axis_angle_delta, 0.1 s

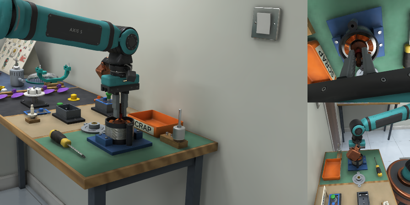R 665 -104 100, 0 0 -100, -94 33 0, 15. Camera -278 -803 442, 83 51 -25, 53 -85 4

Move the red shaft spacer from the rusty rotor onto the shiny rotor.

position: 0.0 -0.1 3.6; gripper: 1.1
